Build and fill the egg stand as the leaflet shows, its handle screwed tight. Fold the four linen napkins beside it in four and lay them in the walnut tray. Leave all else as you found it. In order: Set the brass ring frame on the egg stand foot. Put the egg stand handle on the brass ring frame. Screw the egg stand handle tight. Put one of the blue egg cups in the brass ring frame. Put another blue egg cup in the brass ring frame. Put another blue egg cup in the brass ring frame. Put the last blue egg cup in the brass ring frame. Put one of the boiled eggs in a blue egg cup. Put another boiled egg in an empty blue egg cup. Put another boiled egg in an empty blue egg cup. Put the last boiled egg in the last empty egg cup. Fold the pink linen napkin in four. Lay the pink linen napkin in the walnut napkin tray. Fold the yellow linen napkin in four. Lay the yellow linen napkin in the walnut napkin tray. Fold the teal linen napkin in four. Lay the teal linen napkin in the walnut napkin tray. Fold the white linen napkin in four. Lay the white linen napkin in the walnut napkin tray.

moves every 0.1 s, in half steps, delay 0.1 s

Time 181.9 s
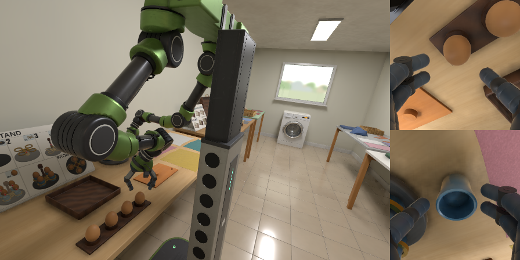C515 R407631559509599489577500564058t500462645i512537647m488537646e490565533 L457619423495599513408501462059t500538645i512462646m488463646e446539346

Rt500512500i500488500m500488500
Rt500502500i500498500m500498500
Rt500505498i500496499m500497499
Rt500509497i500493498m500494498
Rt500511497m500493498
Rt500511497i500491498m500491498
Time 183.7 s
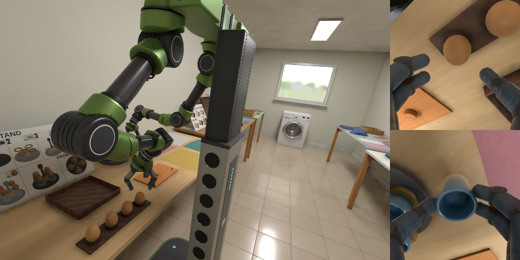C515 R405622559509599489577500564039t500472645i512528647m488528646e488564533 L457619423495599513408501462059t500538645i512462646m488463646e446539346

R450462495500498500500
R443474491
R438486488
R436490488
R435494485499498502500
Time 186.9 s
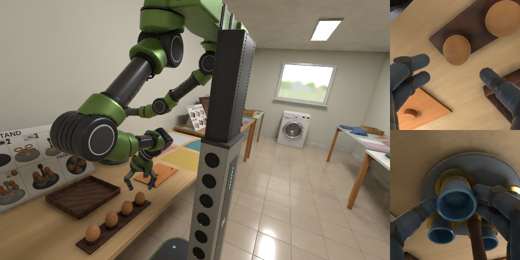C515 R371624533509599490571501570039t500472645i512528647m488528646e460546530 L457619423495599513408501462059t500538645i512462646m488463646e446539346

R503516499
R502512501500500500500
R502508501
R502504501
R504502501
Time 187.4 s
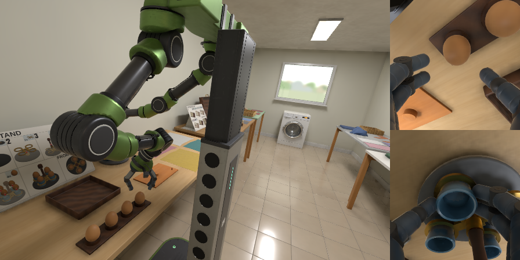C515 R371627533510599490571500571039t500472645i512528647m488528646e458544530 L457619423495599513408501462059t500538645i512462646m488463646e446539346

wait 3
Rt500505499i500495499m500496499
Rt500501500i500500501m500500501
Rt500499500i500502500m500502500
Rt500497500i500503500m500503500
Rt500496500i500504500m500504500
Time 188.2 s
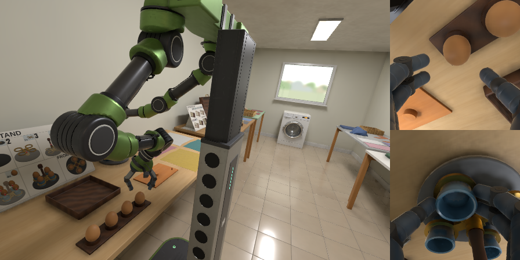C515 R371627533510599490571500571042t500470645i512530647m488529647e458544530 L457619423495599513408501462059t500538645i512462646m488463646e446539346

Rt500492500i500508500m500508500
Rt500492500i500508500m500508500
hold
hold
hold
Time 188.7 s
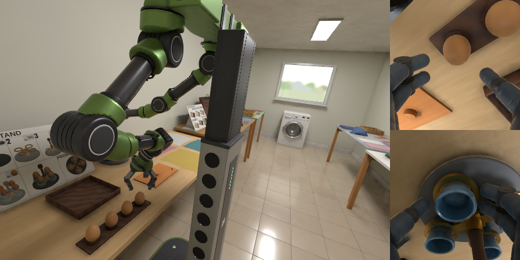C515 R371627533510599490571500571060t500461645i512538647m488538646e458544530 L457619423495599513408501462059t500538645i512462646m488463646e446539346

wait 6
R504490501
R504482501
R503464502
R502452508500502500500
R508448527500504500500
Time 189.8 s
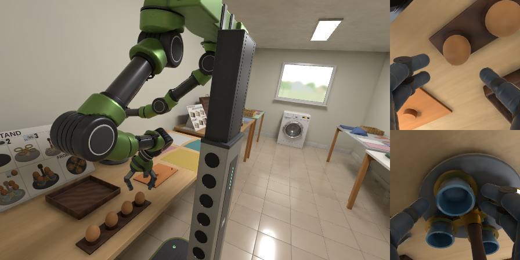C515 R371624533509599490571500571061t500461645i512539647m488538646e459545530 L457619423495599513408501462059t500538645i512462646m488463646e446539346

R518454548502506501500
R527466567502508501500
R532474574502510501500
R534482578502510501500
R534482578503510502500
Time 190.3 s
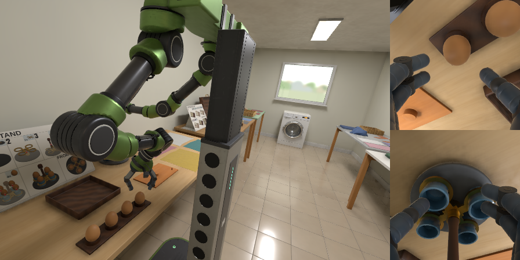C515 R375616544508599491574500567061t500461645i512539647m488538646e465550532 L457619423495599513408501462059t500538645i512462646m488463646e446539346

R537484578503512502500
R541484576503512502500
R550486570502516501500
R557488565502518501500
R565490558503520502500
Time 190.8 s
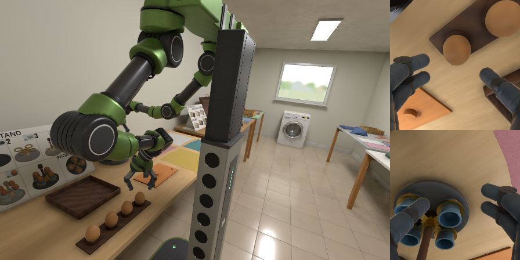C515 R384613560506599492580500560061t500461645i512539647m488538646e472554537 L457619423495599513408501462059t500538645i512462646m488463646e446539346

R568492553504522501500
R572492551504522501500 L504500498
R573492549504524501500 L504504498
R573494549504524501500 L502508497
R571494548504524501500 L502514497501498503500
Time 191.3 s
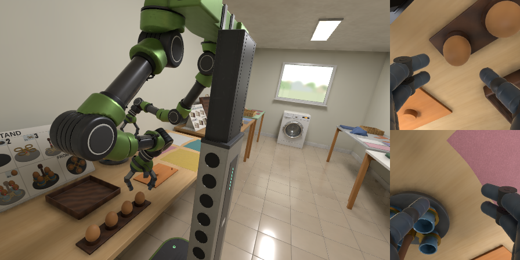C515 R398611571503600494589500546061t500461645i512539647m488538646e484561537 L457619423495599513408500462059t500538645i512462646m488463646e446539346

R572492551504522501500 L501518496
R572492551504522501500 L501522496
R570494550503522499500 L501524496
R571494548502524501500 L502526497
R573492549503524502500 L504526498
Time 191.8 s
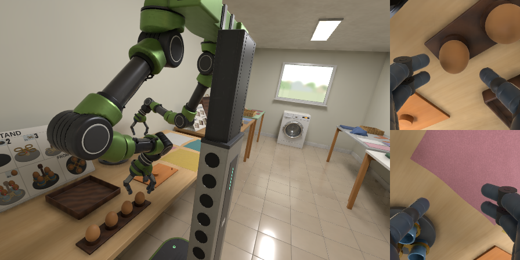C515 R413610582502600496595499530061t500461645i512539647m488538646e495566536 L457624422494599513408500461059t500538645i512462646m488463646e443539348

R573492549504524501500 L503526499
R572492551504522501500 L503524499
R569494549504522501500 L503524499
R565494544504520501500 L503522499
R558494539504518501500 L503520499
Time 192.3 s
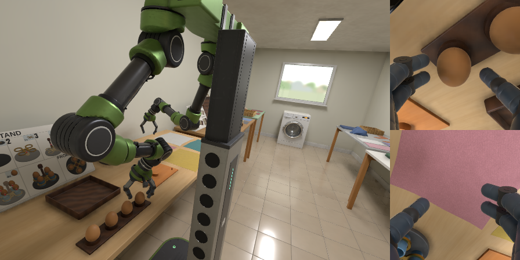C515 R428609592500600498599500513061t500461645i512539647m488538646e503569534 L457629422494599513408500461059t500538645i512462646m488463646e443541349

R545496530503514499500 L503514499
R530496520 L503510499
R515498510500504500500
R507498504500502500500
hold
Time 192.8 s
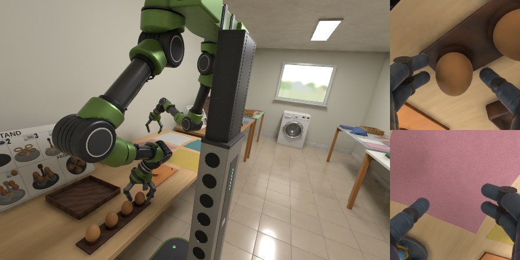C515 R435608597500600500600500506061t500461645i512539647m488538646e507570533 L457632422494599513408500461059t500538645i512462646m488463646e443542350

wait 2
Lt500492500i500508500m500508500
Lt500488500i500512500m500512500
Lt500488500i500512500m500512500
Lt500498500i500501500m500502500
Lt500496499i500503499m500503499
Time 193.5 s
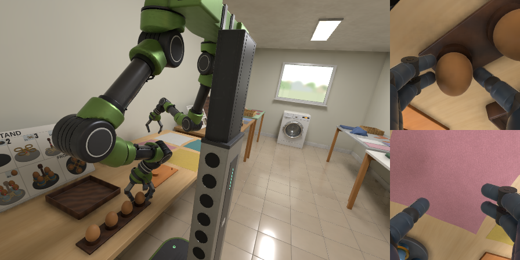C515 R435608597500600500600500505061t500461645i512539647m488538646e507570533 L457632422494599513408500461040t500529645i512472646m488472647e443542350

Lt500494499i500504499m500504499
Lt500494499
Lt500494499i500505499m500505499
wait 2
L503494499
L502488501
L500476500
L497466501
L495452504
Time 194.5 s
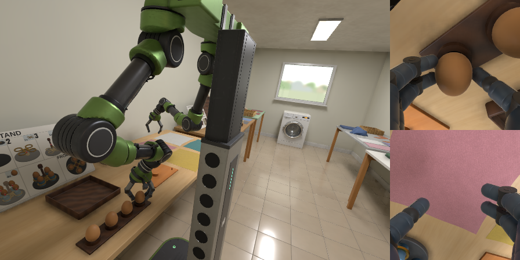C515 R435608597500600500600500505061t500461645i512539647m488538646e507570533 L457630422494599513408500461038t500527645i512472646m488473646e444541349

L492444509500502500500
L484448516
L479458524500506500500
L474468528502506501500
L465476537501510503500
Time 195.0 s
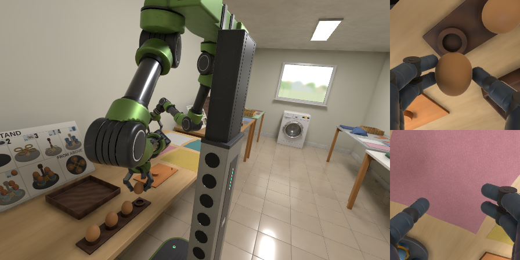C515 R435608597500600500600500505061t500461645i512539647m488538646e507570533 L454620424495599513407500462038t500527645i512472646m488473646e471540342

L454484546501512503500
L445490557499514502500
L440494561500516500500
L439494562500516500500
L441494562502516501500
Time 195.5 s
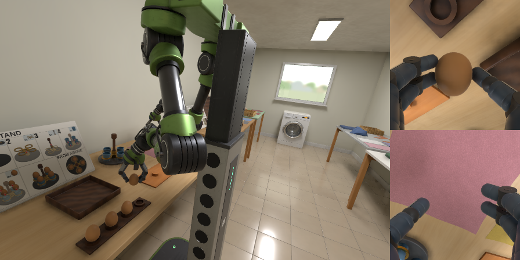C515 R435608597500600500600500505061t500461645i512539647m488538646e507570533 L445617435496599513404500471038t500527645i512472646m488473646e502548356

L441492562502516501500
L443492563502516501500
L441494562500516500500
L443494563500516500500
L443494563500516500500
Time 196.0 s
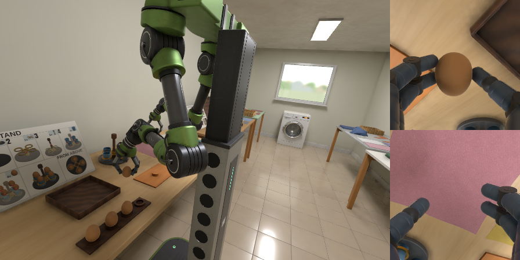C515 R435608597500600500600500505061t500461645i512539647m488538646e507570533 L433616449498599514402500482038t500527645i512472646m488473646e503560375

L444492561502516501500
L444492561502516501500
L444492561502516501500
L443494563500518500500
L443494563500516500500
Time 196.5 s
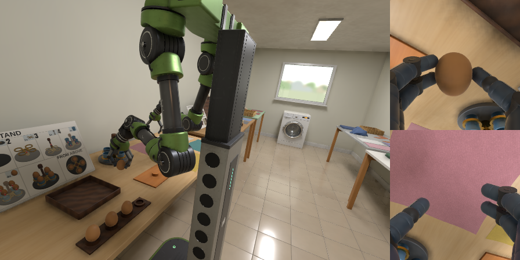C515 R435608597500600500600500505061t500461645i512539647m488538646e507570533 L421615462499599514400500494038t500527645i512472646m488473646e494568390

L443494563500516500500
L443492563501516503500
L443492563502516501500
L443492563502516501500
L445494564500516500500
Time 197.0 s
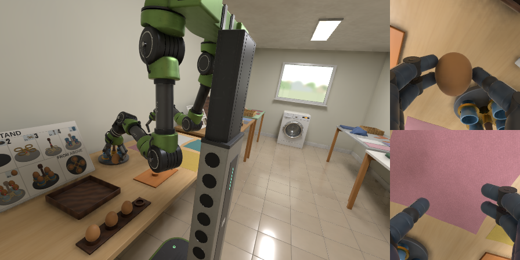C515 R435608597500600500600500505061t500461645i512539647m488538646e507570533 L408614476501599514400500506038t500527645i512472646m488473646e483573404

L445496564500514500500
L448498566500514500500
L448498566502512501500
L450500567502514501500
L450500567502512501500
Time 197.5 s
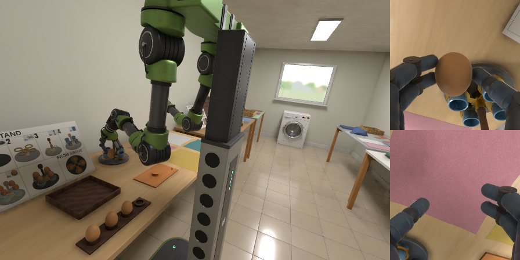C515 R435608597500600500600500505061t500461645i512539647m488538646e507570533 L397614491503599513401501517038t500527645i512472646m488473646e470574418

L450500567502514501500
L450498567502512501500
L450500563500512500500
L455502559500510500500
L462508549500508500500
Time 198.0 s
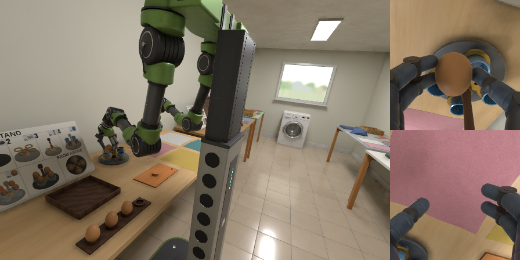C515 R435608597500600500600500505061t500461645i512539647m488538646e507570533 L386614505504599513403500526038t500527645i512472646m488473646e459571430

L472514539
L480516525
L487514515
L494508508
hold
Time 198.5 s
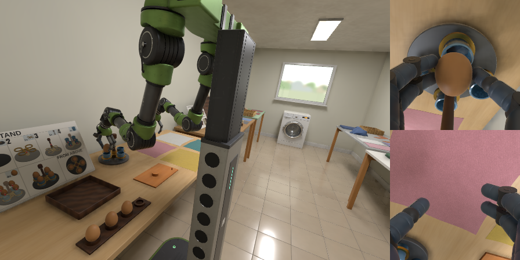C515 R435608597500600500600500505061t500461645i512539647m488538646e507570533 L380617514505599513405501530038t500527645i512472646m488473646e452569438

L500500500502500501500
hold
hold
hold
hold
hold
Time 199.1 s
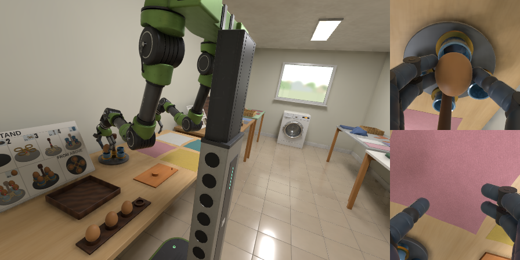C515 R435608597500600500600500505061t500461645i512539647m488538646e507570533 L379618514504599513404500530038t500527645i512472646m488473646e452568438

L501496496
L499496494
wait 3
L501500498
hold
L501504498
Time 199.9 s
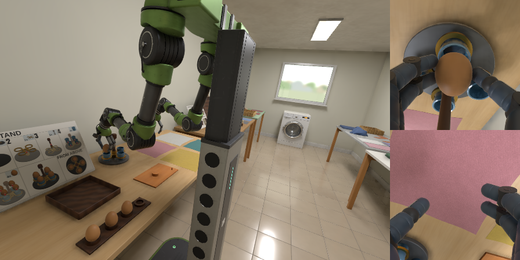C515 R435608597500600500600500505061t500461645i512539647m488538646e507570533 L379618514504599513404500530038t500527645i512472646m488473646e452569438

L501506498
L501508498
L501510498
L502512497
L502514497
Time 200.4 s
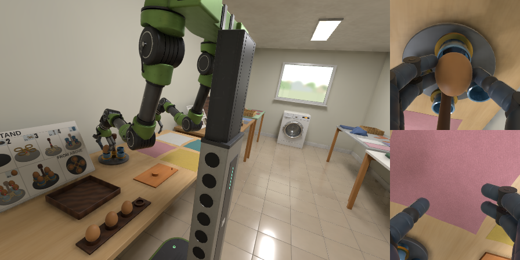C515 R435608597500600500600500505061t500461645i512539647m488538646e507570533 L379619514504599513404500530038t500527645i512472646m488473646e452569438

L502512497
L499508497
L499506497
hold
hold
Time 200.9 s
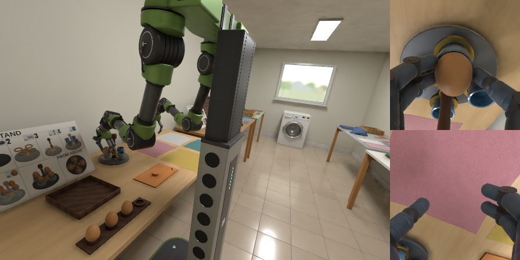C515 R435608597500600500600500505061t500461645i512539647m488538646e507570533 L379622514504599513404500530038t500527645i512472646m488473646e452569437

hold
L501500498
L501502498
hold
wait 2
Lt500497500i500503500m500502500
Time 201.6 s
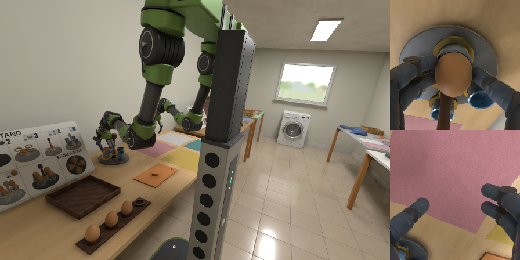C515 R435608597500600500600500505061t500461645i512539647m488538646e507570533 L379622514504599513404500530039t500528645i512471647m488472646e452569438

Lt500499500i500500501m500501500
Lt500502500i500498500m500498500
Lt500503500i500497500m500497500
Lt500504500i500496500m500496500
Lt500508500i500492500m500492500
Lt500509500m500492500
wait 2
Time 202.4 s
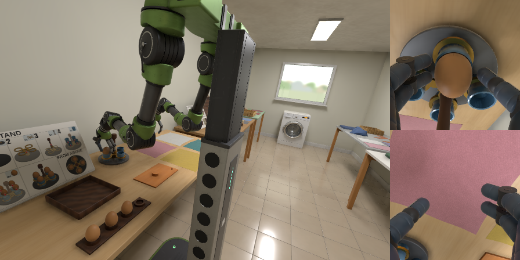C515 R435608597500600500600500505061t500461645i512539647m488538646e507570533 L379623514504599513404500530055t500537645i512464647m488464646e452569438

hold
Li500499500
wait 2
L502494497
L501488496
L500476493
L501464488
L503452481500498500500
